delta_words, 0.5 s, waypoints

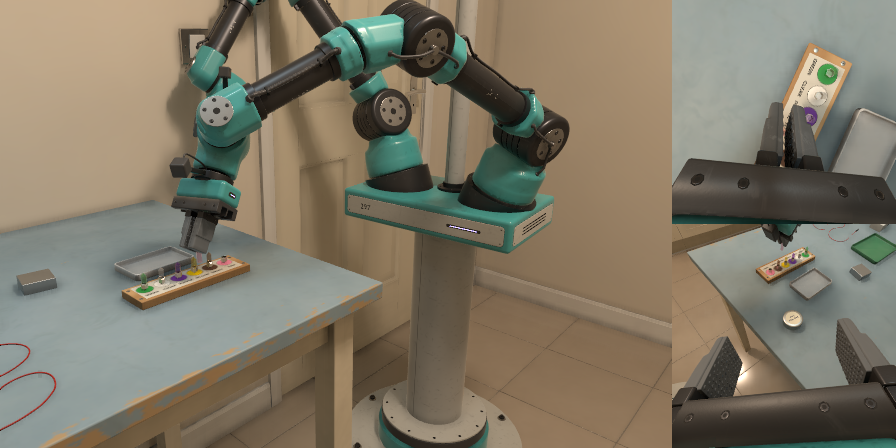R -256 205 1255, 5 40 -91, -95 -26 -17, 94. L -229 320 857, -21 83 -52, -89 6 45, 7. Camera 399, 0 32 95, 100 0 0

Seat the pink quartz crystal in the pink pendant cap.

R right 0 L left 21 down 3 away 68 tipnear 2 cw 2 tipright 5 close 7
